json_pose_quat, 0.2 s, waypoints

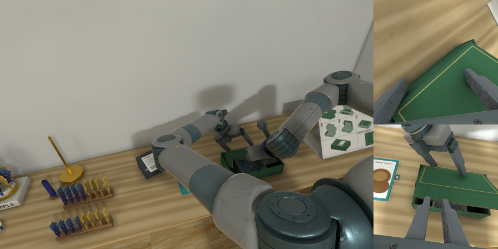R 513 63 986, 61 -1 -79, -1 -100 0, 22. L 692 28 861, 0 -54 -84, -42 -76 49, 115. Base. Camera -53 408 1645, 79 -12 -60, -22 -97 -8
{"right": {"position": [0.513, 0.063, 0.986], "rotation": [0.003, 0.947, -0.003, 0.322], "gripper": 0.022}, "left": {"position": [0.692, 0.028, 0.861], "rotation": [0.274, 0.937, -0.208, 0.060], "gripper": 0.115}, "base": [0.000, 0.000, 0.000]}

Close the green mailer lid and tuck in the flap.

{"right": {"position": [0.514, 0.063, 0.985], "rotation": [0.000, 0.945, -0.001, 0.326]}, "left": {"position": [0.692, 0.027, 0.861], "rotation": [0.271, 0.938, -0.210, 0.060], "gripper": 0.114}, "base": [0.000, 0.000, -0.001]}
